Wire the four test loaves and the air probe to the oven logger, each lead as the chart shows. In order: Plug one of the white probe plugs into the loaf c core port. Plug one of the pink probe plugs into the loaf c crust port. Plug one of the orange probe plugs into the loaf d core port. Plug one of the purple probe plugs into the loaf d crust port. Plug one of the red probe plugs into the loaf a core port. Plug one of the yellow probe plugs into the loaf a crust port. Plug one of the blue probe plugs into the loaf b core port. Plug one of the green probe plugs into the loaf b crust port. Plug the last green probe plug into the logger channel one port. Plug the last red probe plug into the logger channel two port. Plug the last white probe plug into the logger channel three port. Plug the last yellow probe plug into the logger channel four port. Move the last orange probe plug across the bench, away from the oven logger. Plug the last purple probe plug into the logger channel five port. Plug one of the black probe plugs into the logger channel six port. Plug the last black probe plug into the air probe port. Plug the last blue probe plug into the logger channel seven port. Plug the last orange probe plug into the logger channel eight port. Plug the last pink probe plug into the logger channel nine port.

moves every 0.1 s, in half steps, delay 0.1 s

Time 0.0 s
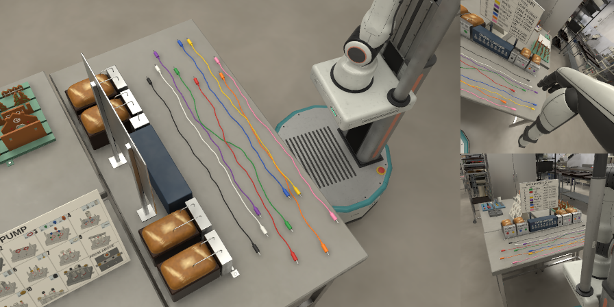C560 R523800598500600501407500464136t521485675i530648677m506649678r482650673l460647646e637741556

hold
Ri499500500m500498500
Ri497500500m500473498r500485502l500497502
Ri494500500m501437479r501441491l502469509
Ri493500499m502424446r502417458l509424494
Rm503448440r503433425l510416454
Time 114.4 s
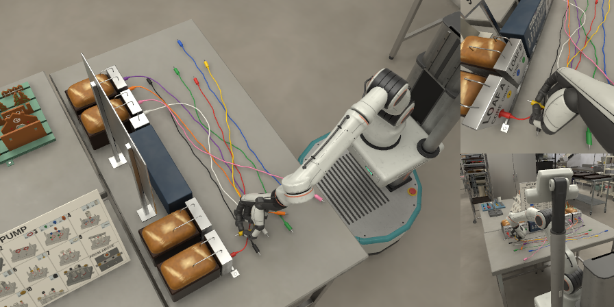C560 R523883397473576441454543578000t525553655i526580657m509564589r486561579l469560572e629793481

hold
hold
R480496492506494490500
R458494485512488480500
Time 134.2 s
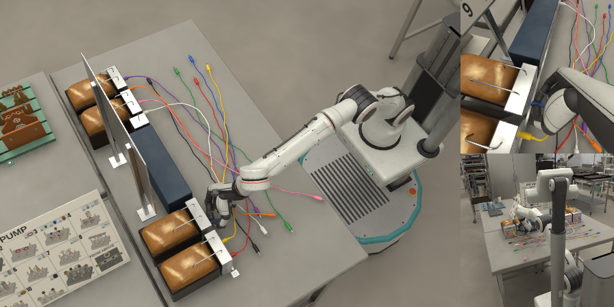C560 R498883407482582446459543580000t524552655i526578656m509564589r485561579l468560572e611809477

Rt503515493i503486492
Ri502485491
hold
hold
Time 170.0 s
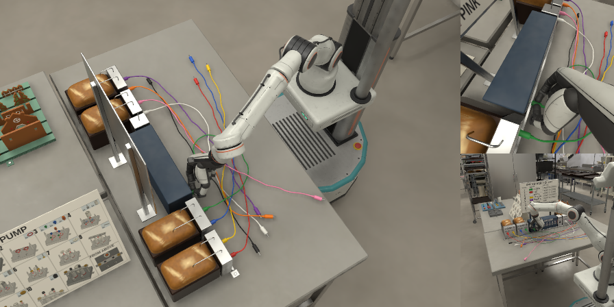C560 R482883434487584448458543580000t524552654i526578656m509565589r486561579l469559572e568808527

R500498502t501504498i501496498
R502498504t500499500i500501500
R510500506498502504500t500498500
R520504510496504508500t500498500i500502500
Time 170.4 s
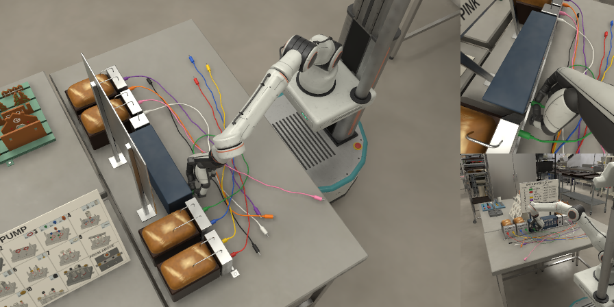C560 R482883434484583447458543580001t524550655i526580657m509565589r486561579l469559572e569806527

R524504512494504508500t500497500i500502500
R520504510496504508500t500494500i499507499m500499502r500499502l500499502
R512502508498504506500i499508499m500499508
R506500504t500498500i499505500m500499508r500497508l501497507
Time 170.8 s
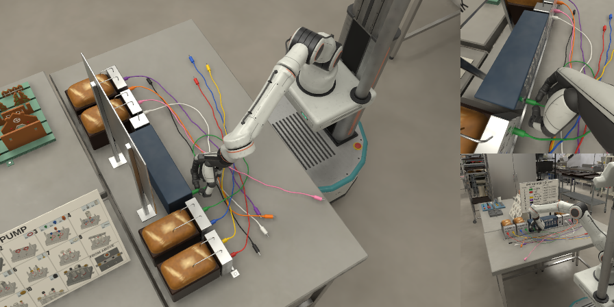C560 R486884436479581445458543580009t524545654i525586656m509563592r486560581l468558573e573801531

Rt500501500i500501501m500500509r500498505l501498505
Rm499499507r500496506l502497505
Ri500499500m499500503r500497505l501499506
Rm500500503
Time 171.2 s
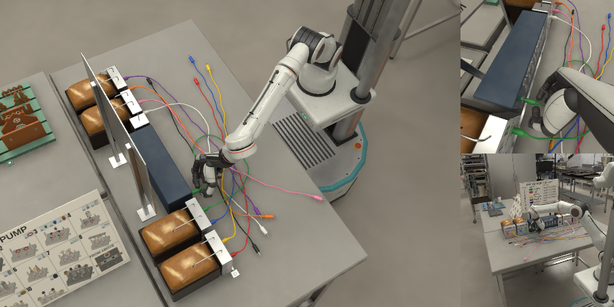C560 R486884436479581445458543580008t524546654i525588657m509562602r486556589l470555581e573801531

Rt500502500i500497500m500499504r500501505l500501504
Rt500504500i501495500
Rt500504500i501495500
Rt500504500i500494500
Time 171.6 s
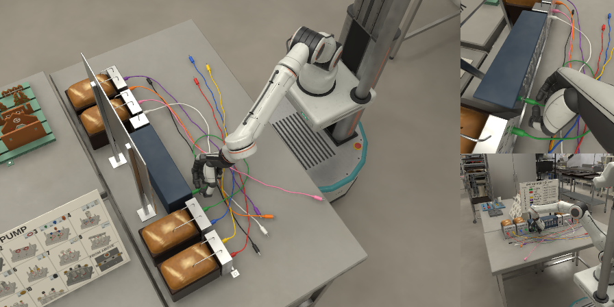C560 R486884436479581446458543580001t525550655i526583657m509561606r486557594l470556585e573801531

Rt500503500i500495500
Rt500503500i500494500
Rt500503500i501494499
Rt500504500i500498499
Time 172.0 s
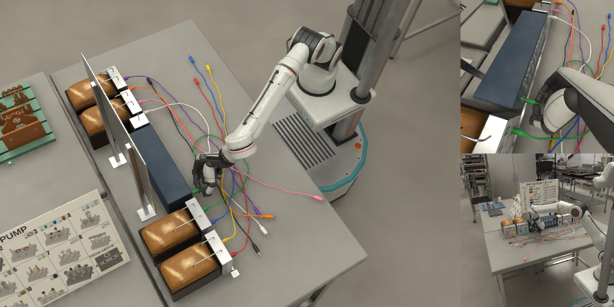C560 R486884436479581446458543580000t524552655i526578658m509561605r486557594l470556585e573801531

Rt501502498i501497497m500501499r500500499l500500499
Rt501508496i502490495m500500496r500501496l501500496
Rt502513493i503485492m500499495r500500496
Rm500500495r500500496l501501496
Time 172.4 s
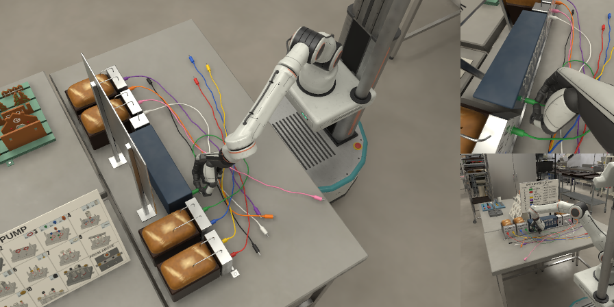C560 R486884436479581446458543580000t525554654i527576656m509561601r486557590l470556581e573801531

Rt502514493m500500495r500500496l501501496
R496496500i502486492m500500496r500500496
R494494498m500500496r500501496l500501497
R490494496t502514493m500500496r500501496l500501497
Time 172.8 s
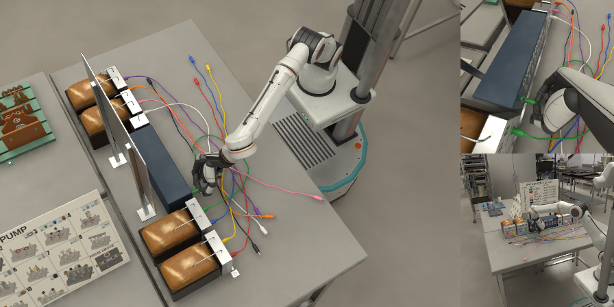C560 R486884436479581446458543580000t524554654i527576656m509561596r486557586l470557577e573802530

R488496494m500500496r500501496l500501497
R486496494m500501496r499501496l500501497
R486494494
R488494494m500502498r499502498l500501498
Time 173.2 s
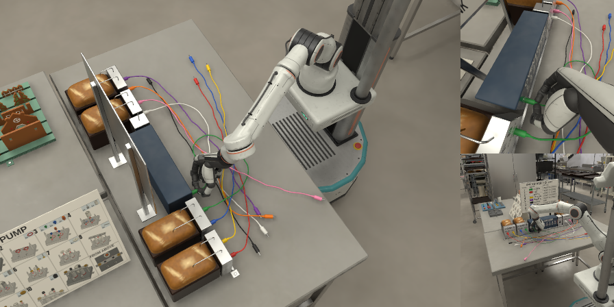C560 R484884435479581446459543580000t524554654i527576656m509562591r486558581l469559573e572803529

R488494494
R492494496
R498494500m500501499r500502499
R502494502
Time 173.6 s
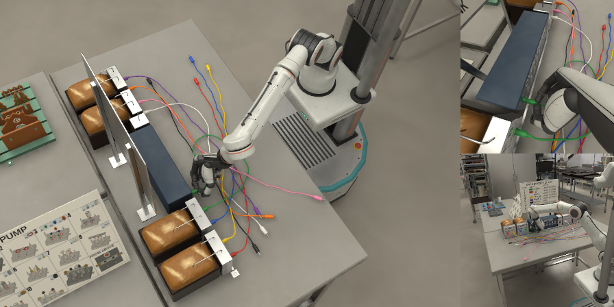C560 R484884435478581446458543580000t524554654i527576656m509564589r486560580l469559572e572803530

R504494504
hold
hold
hold
Rt502513493i502488493m500499501r500500501l500500501
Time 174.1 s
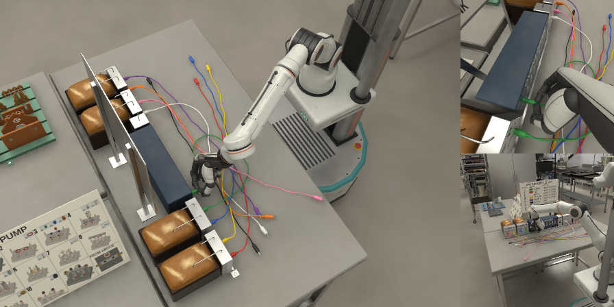C560 R485884435479581446458543580000t525554655i528576656m509564589r486561580l469559572e573802530

Rt501504497i500498497m500498507r500497504l502497503
Rt500494500i498509500m500499508r500499507l501498506
Rt499491500i497512500m500498511r500498508l501498507
Rt499490501i497512501m500499509l500499505
Rt500495501i499505501m500500507r500500503
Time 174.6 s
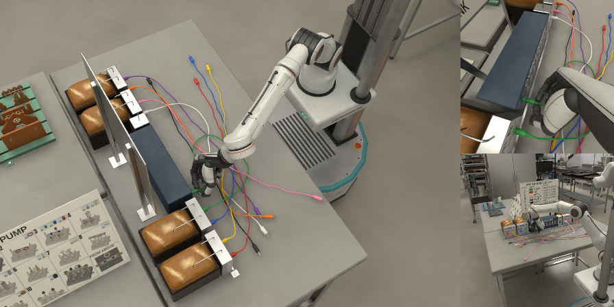C560 R485884435479581445458543580007t524546654i525588656m509561602r486558589l470556580e573802530

Rr500500503l500500502
Ri500499500r500500503l501500502
Rt500501500r500500503l501500503
Rr500499502
